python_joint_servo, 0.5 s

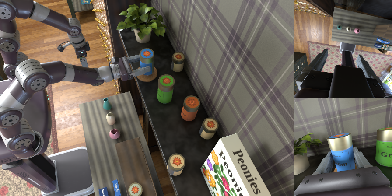R joints -21 10 35 91 -156 50 -16, 661 -43 1417, 100 4 2, 4 -100 -1, 63. L joints 0 11 -4 125 0 48 0, 395 189 1272, 0 0 -100, 0 -100 0, 94. Torso joints 920. Camera 461 -718 2215, 16 52 -84, 96 -29 0
right.servo_j([-0.367, 0.171, 0.613, 1.581, -2.715, 0.879, -0.287])
right.gripper.move(0.063)
left.servo_j([0.000, 0.183, -0.065, 2.173, 0.000, 0.834, 0.000])
left.gripper.move(0.094)
torso.move(0.920)

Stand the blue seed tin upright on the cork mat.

right.servo_j([-0.362, 0.180, 0.635, 1.587, -2.734, 0.914, -0.263])
right.gripper.move(0.053)
